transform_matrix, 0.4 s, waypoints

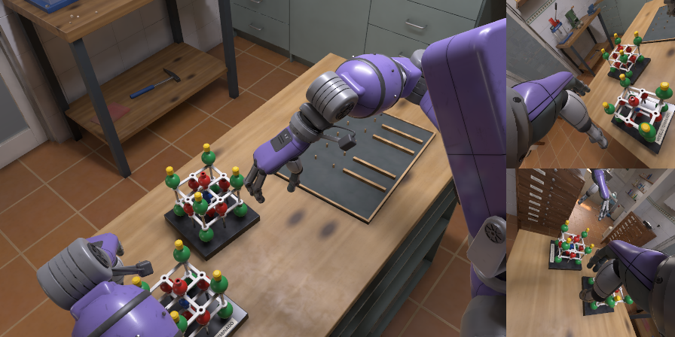R 454 -142 276, 3 3 -100, 79 61 4, 50, tips 15 15 124, 23 79 125, 6 79 125, -10 40 66. L 645 132 277, 0 0 -100, -62 79 0, 96, tips 15 12 123, 21 -106 124, 4 -106 125, -13 -107 122. Base. Camera 246 419 978, 28 -63 -73, -93 -35 -6
right matrix: -0.614 0.789 0.035 0.454 0.790 0.613 0.026 -0.142 -0.001 0.043 -0.999 0.276; gripper: 0.050; thumb: 0.015 0.015 0.124; index: 0.023 0.079 0.125; middle: 0.006 0.079 0.125; ring: -0.010 0.040 0.066
left matrix: -0.787 -0.617 0.000 0.645 -0.617 0.787 0.001 0.132 -0.001 0.000 -1.000 0.277; gripper: 0.096; thumb: 0.015 0.012 0.123; index: 0.021 -0.106 0.124; middle: 0.004 -0.106 0.125; ring: -0.013 -0.107 0.122
base: 0.000 0.000 0.000

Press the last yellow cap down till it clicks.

done
